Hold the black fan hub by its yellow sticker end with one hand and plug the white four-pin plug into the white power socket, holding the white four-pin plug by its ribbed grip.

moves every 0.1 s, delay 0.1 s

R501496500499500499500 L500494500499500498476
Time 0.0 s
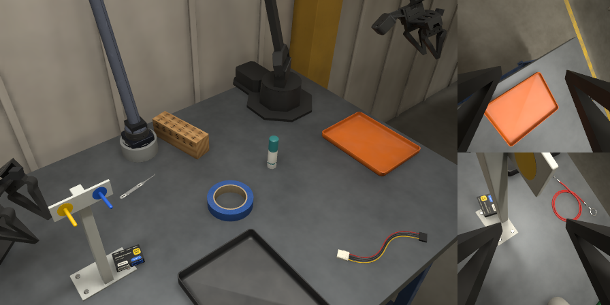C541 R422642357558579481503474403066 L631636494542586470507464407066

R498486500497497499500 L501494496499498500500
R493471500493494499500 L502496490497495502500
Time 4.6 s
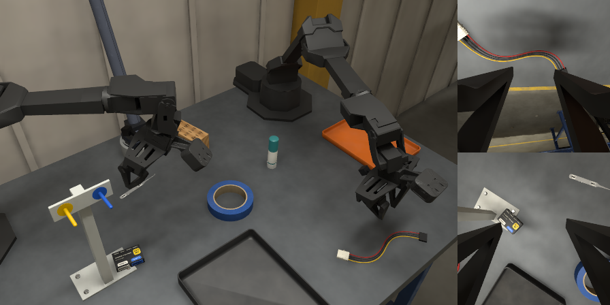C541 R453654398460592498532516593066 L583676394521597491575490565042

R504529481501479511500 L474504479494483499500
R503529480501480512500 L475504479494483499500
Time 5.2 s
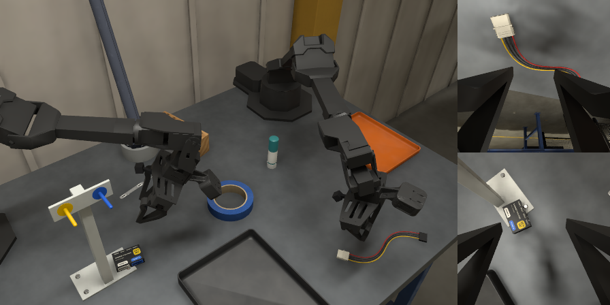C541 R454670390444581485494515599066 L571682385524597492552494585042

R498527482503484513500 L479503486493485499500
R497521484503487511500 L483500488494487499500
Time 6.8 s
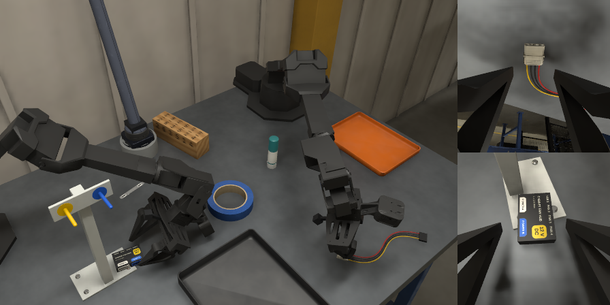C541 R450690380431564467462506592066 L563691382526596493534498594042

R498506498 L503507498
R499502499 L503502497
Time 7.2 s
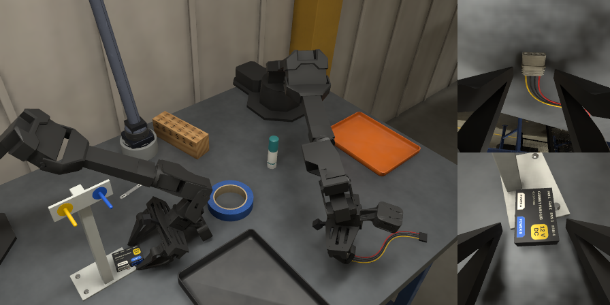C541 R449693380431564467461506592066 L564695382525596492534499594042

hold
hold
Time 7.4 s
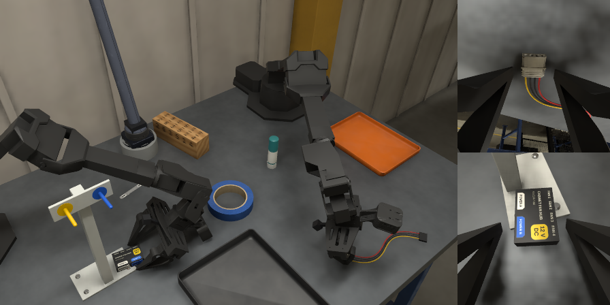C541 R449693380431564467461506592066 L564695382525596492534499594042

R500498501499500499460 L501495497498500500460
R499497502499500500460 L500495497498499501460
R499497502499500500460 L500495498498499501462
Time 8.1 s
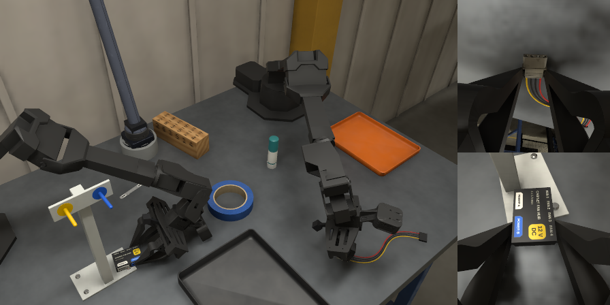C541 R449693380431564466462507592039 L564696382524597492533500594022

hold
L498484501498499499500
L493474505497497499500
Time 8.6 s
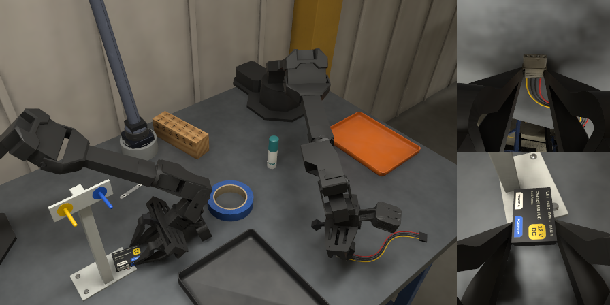C541 R449693380431564466462507592039 L563695383525597493531499595022

L460467527495485500500
L455470529494483500500
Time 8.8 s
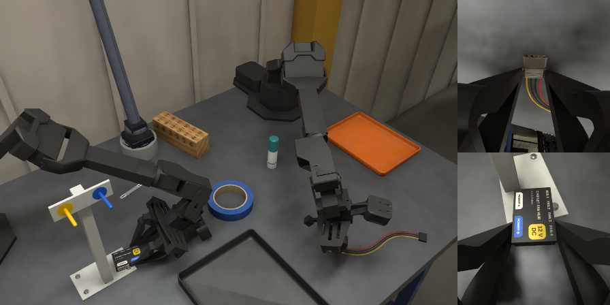C541 R449693380431564466462507592039 L558695388525597496524497597022

L455476529494484500500
L459483526494486500500
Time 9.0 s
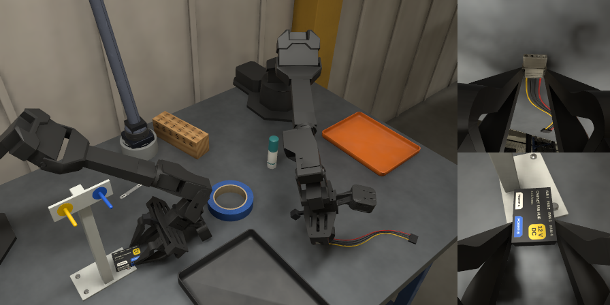C541 R449693380431564466462507592039 L552694393526597499514498599022

L469487519495490500500
L479488511495493500500
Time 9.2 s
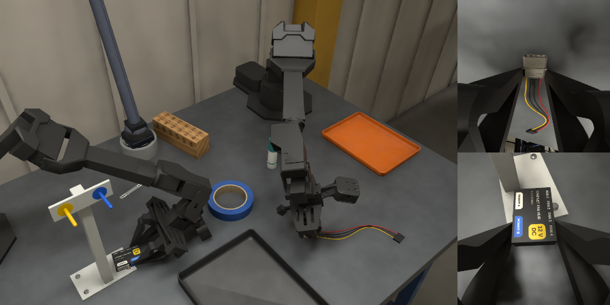C541 R449693380431564466462507592039 L545695398526597500506498600022

L488486504
hold
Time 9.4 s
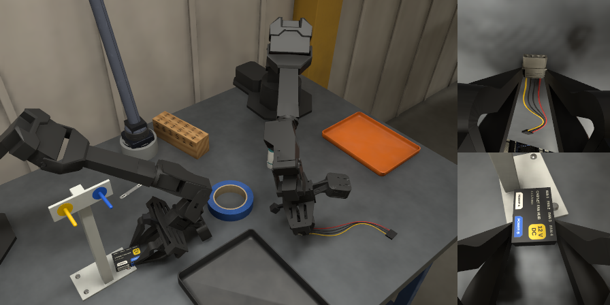C541 R449693380430564466462507592039 L543696400527596500502499600022

hold
hold
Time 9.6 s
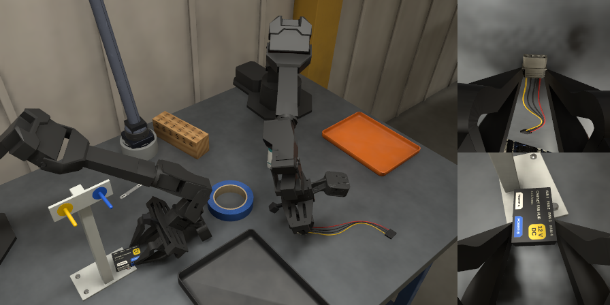C541 R449693380430564466462507592039 L543696400527596500501500600022

hold
hold
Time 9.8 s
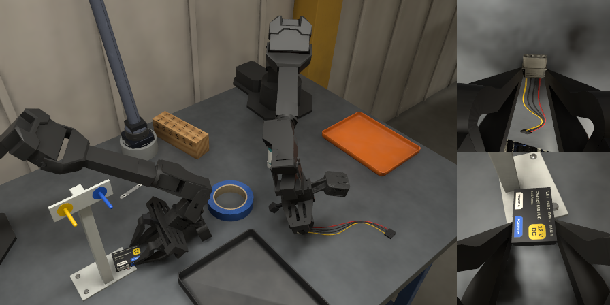C541 R449693380430563466462507592039 L543696400527596500501500600022

hold
hold
L499487497497500500520
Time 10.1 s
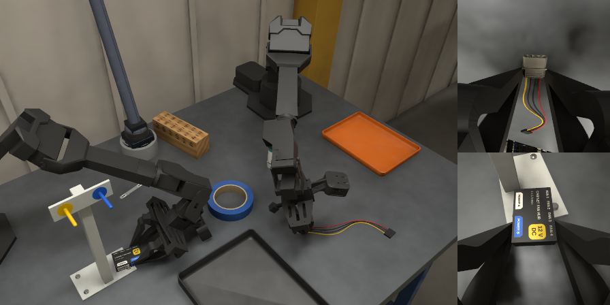C541 R449693380430563466462507592039 L543696401527596500501500600022

L502487495
L503481494496500504500
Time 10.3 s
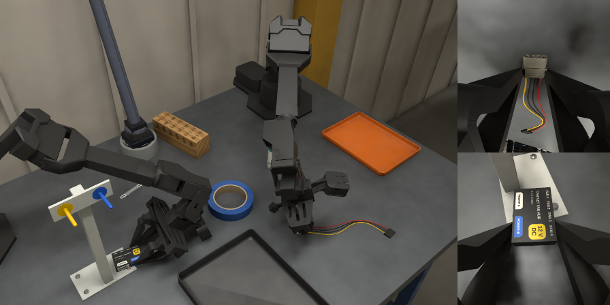C541 R449693380430563466462507592039 L543696401527596500501500600027

L504474493496500509500
L504471492495500515500
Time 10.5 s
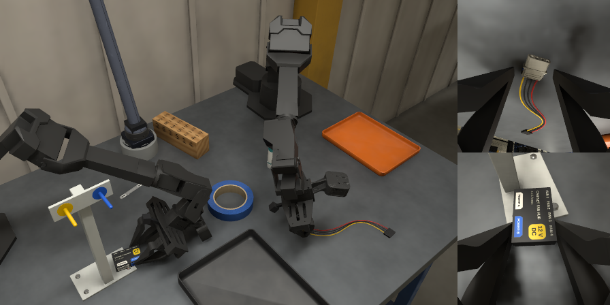C541 R449693380430563466462507592039 L543696401525597501501499600042

L504469491495499520500
L503473492495499523500
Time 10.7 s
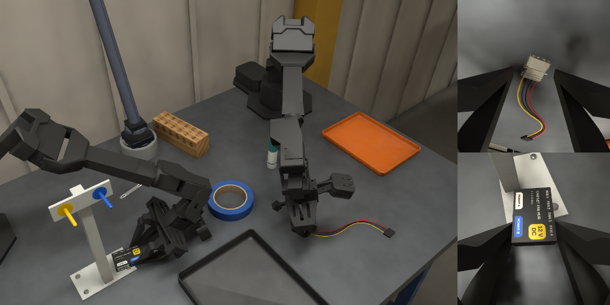C541 R449693380430563466462507592039 L543696401517598502502498600042

L503477493496498525500
L502478493496498526500
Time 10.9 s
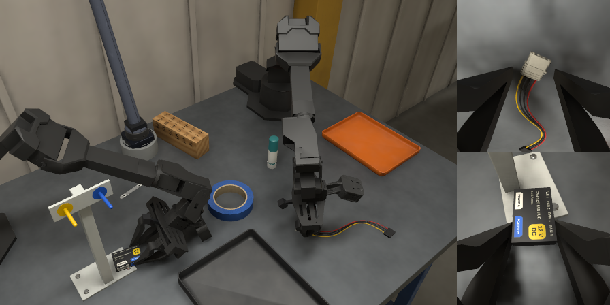C541 R449693380430563466462507592039 L543695401505600503502497600042

L502478492496498526500
L502479492496499526500
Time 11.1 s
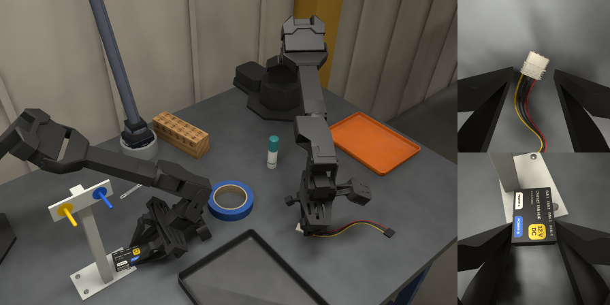C541 R449693380430563466461507592039 L543694401491600503501498600042

L502483493497499526500
L502487495498499526500
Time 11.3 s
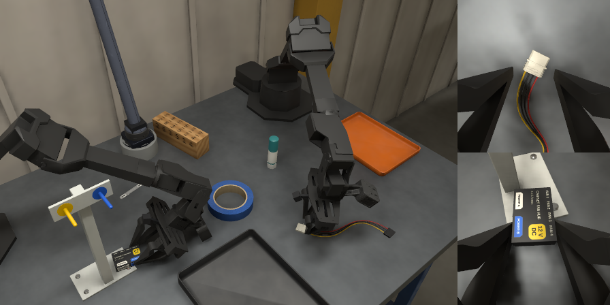C541 R449693380430563466461507592039 L544692400477597501502499600042

L502489495498499525500
L502489495498499522500
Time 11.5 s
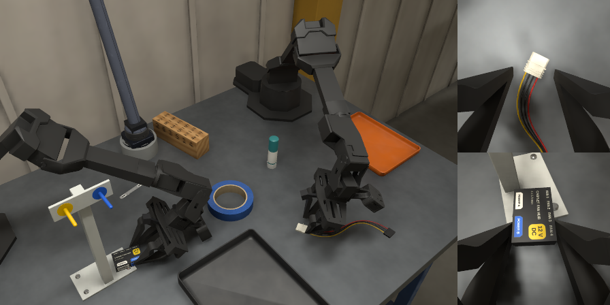C541 R449693380430563466461507592039 L544691400464593502501499600042

L502490495498499518500
L502491496498499512500
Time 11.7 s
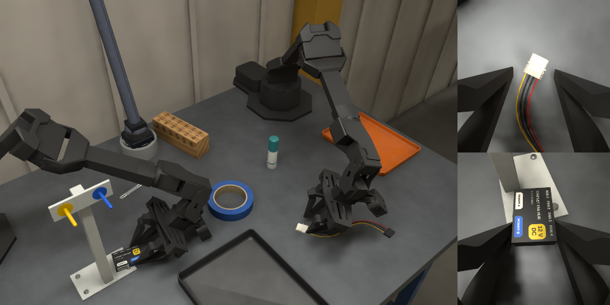C541 R449693380430563466461507592039 L544691400453588501501499600042

L501491496498500507500
hold
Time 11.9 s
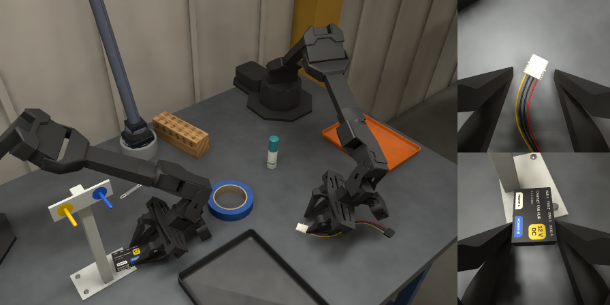C541 R449693380430563466461507592039 L544691400447585501501499600042

hold
L501493496497506500500
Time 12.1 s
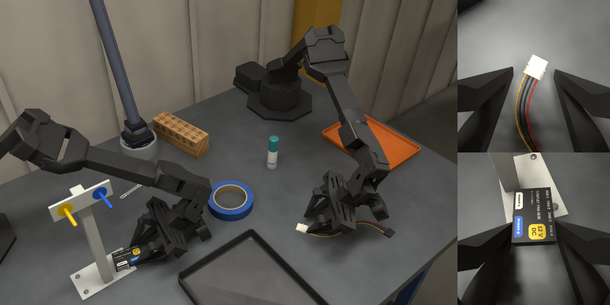C541 R449693380430563466461507592039 L544690400446584501501499600042

L502495497497513500500
L501496497498520500500
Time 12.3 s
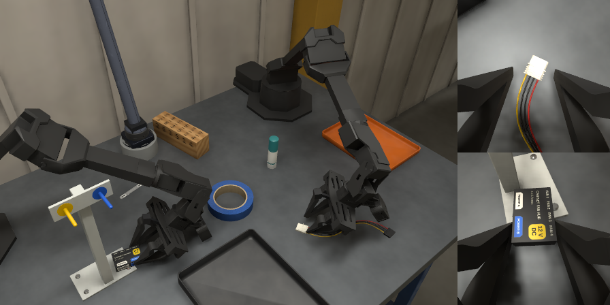C541 R449693380430563466461507592039 L544690399446584502503500600042

L500496498498524500500
L499495497498524500500
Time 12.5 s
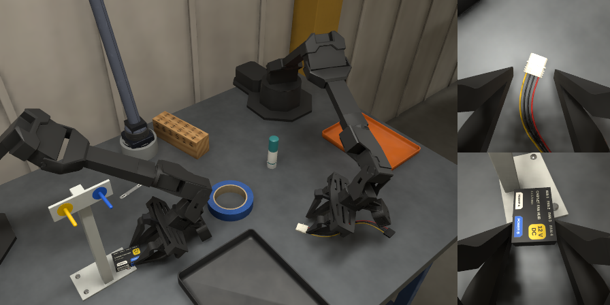C541 R449693380430563466461507592039 L544691400446584508514500599042

L499495497498523501500
L499498497498518501500
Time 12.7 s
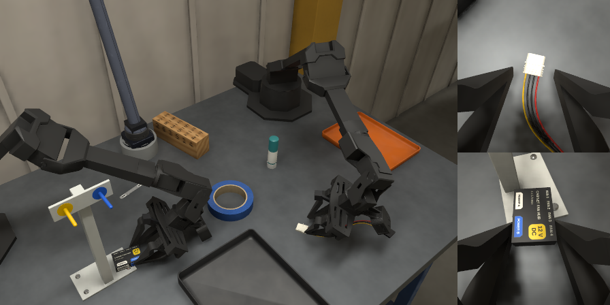C541 R449693380430563466461507592039 L544691400448584514527500596042

L498502498498513501500
L497504498498507500500
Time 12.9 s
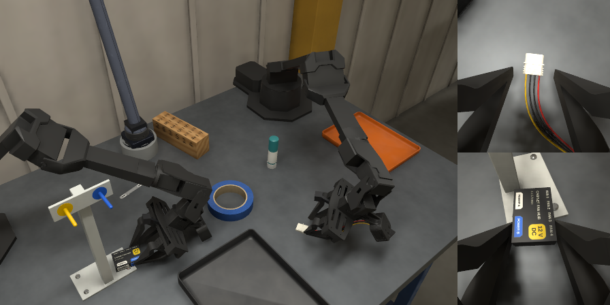C541 R449693380430563466461507592039 L544692400449583520537501593042

L497503498
L498500498
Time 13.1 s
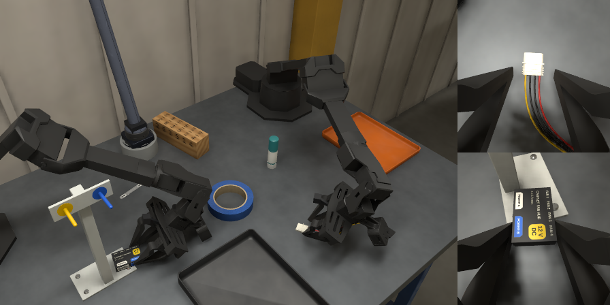C541 R449693380430563466461507592039 L544694400449583521540501592042

hold
L499497498
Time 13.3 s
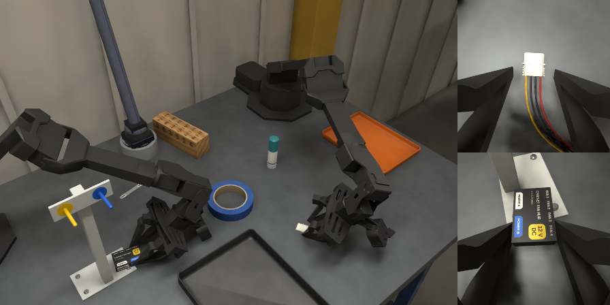C541 R449693380430563466461507592039 L544694400449584521540501592042

hold
L499496499499500500460
L497497499499500500460
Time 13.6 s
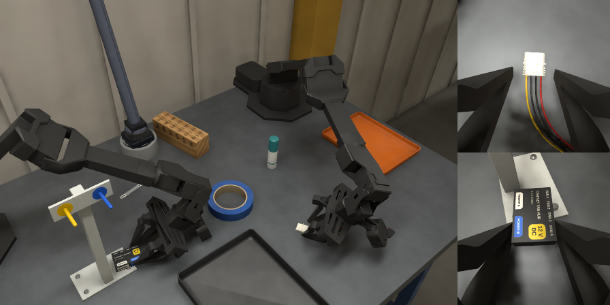C541 R449693380430563466461507592039 L544694400449584521540501591042

L496498499499500501460
L495497499
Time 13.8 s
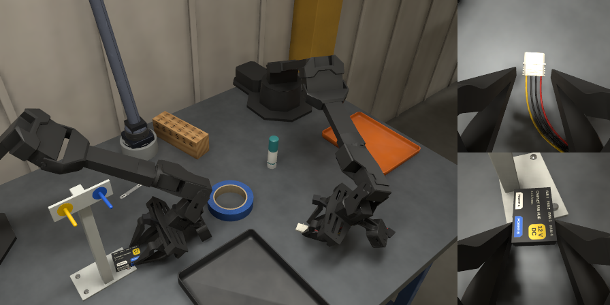C541 R449693380430563466461507592039 L544695400449584521540501592027

hold
hold
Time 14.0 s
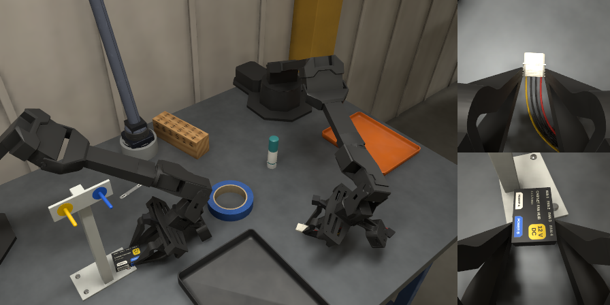C541 R449693380430563466461507592039 L544695400449583521540501592022

hold
hold
R502485500499499498500 L497482497497501500500
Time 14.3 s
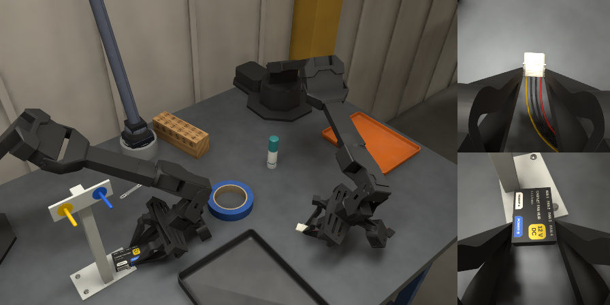C541 R449693380430563466461507592039 L544695400449583521540501592022

R504475499499496497500 L496470496496500499500
R505473499498490495500 L489463498497496498500
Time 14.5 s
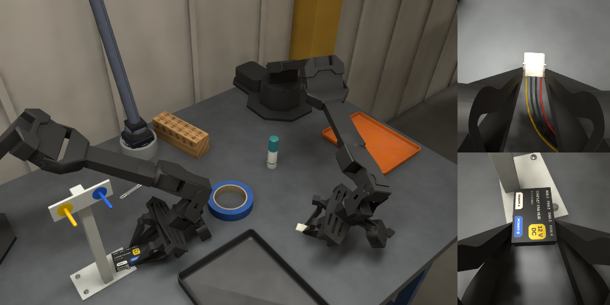C541 R448693380430563466461507592039 L544695400449583521540501592022

R507473500498483493500 L481458500497492496500
R508476501498478491500 L474454502496489495500
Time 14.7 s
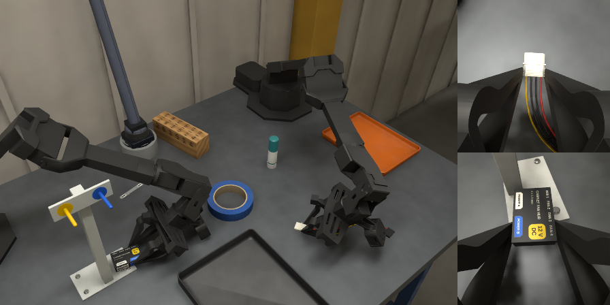C541 R448692380432562462457507590039 L542694400449583522538499593022

R508479501499476491500 L470453502495487495500
R507480500499475491500 L469455502495487495500
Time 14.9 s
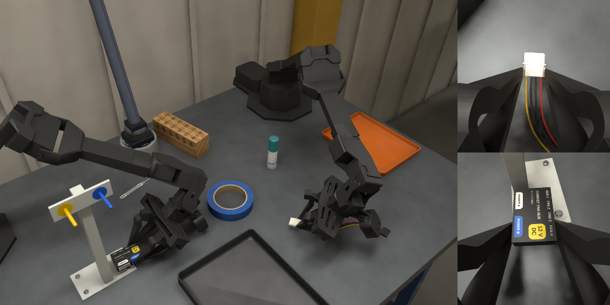C541 R449691380438563453446509584039 L538690401450584519532497595022

R507481499500475492500 L469457500496486496500
R507481499499475492500 L469458499495486496500
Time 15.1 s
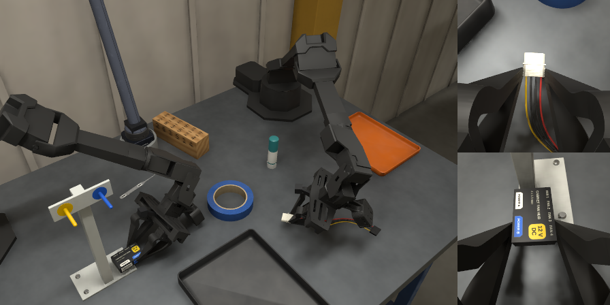C541 R449690380446564446436511576039 L534687402451586516525496597022

R507481500499475492500 L469459498495486497500
R507481501498475492500 L469460496495486497500
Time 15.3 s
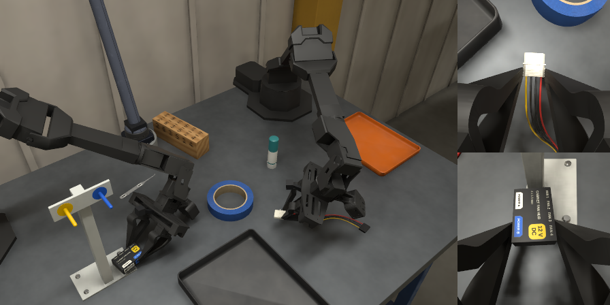C541 R450690379454565439427512567039 L529684402452587513517495598022

R508480501498475493500 L469462495495487497500
R509480502497474493500 L468465494495487498500
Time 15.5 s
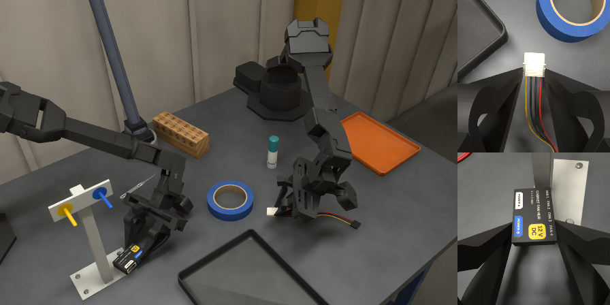C541 R450690379464565433419514557039 L525681402452587510509494599022

R510479503497474494500 L468467493494487498500
R512480504497475494500 L467469493494486499500
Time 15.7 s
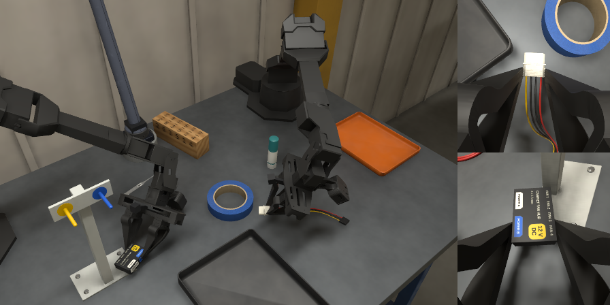C541 R451689379474564428412515545039 L520680402453588507502493600022

R513480504497475495500 L466471492494486499500
R515481504497475495500 L465473491494486499500
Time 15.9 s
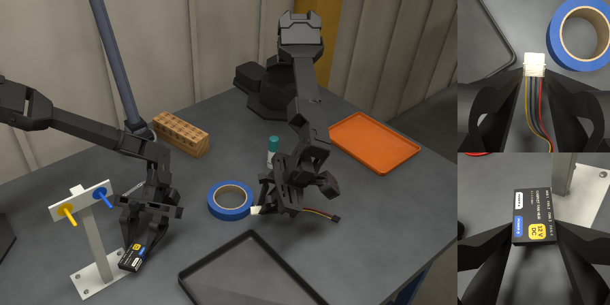C541 R452689380484563424407517533039 L515679401454589503494494600022

R515481504497475496500 L465476490494486500500
R516482505498475497500 L465478491494486500500
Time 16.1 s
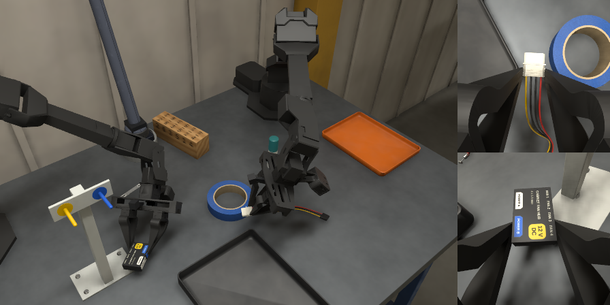C541 R454688380494561421404517520039 L510678400455589499486494599022

R516483506498474498500 L465481491494486501500
R517485506499474498500 L465490492495486501500
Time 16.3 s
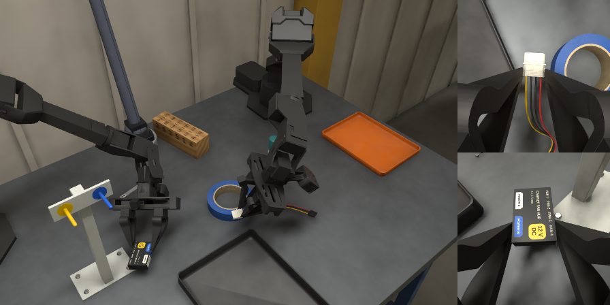C541 R456688380504560420402517507039 L505679399455589495478494597022

R517486507499474499500 L466499492496486501500
R517488507500475500500 L467503492496486501500
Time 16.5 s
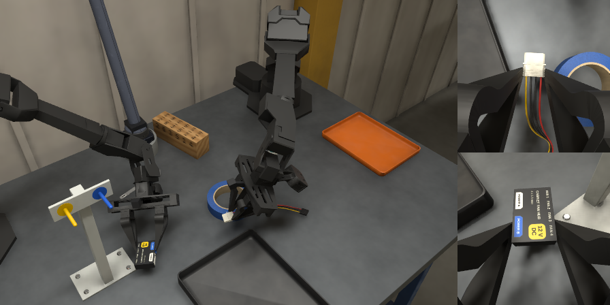C541 R458688381514559421401515494039 L500680398455589491470494595022

R516489507500475501500 L468505492496486502500
R515490506500476501500 L469508492496486502500
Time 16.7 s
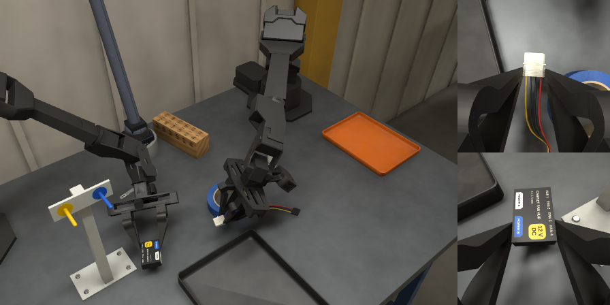C541 R460688382523559423403513481039 L495682397456589487463495593022

R513490506500476502500 L472512492497486502500
R512491506500476503500 L475516492497486502500
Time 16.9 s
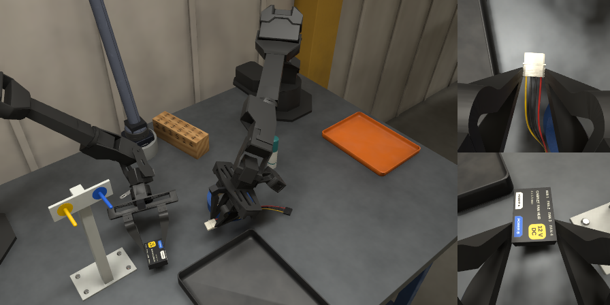C541 R461689383531560426406510469039 L491683396456588482456496590022

R511493506501477503500 L478518491497487502500
R509493505501480503500 L482517491497488502500
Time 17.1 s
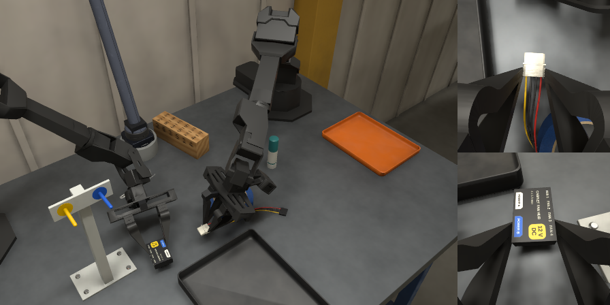C541 R463691384537561430410506457039 L487687394457588478449496586022

R507493505501484502500 L485514491498490502500
R505500503501489501500 L485509489498494502500
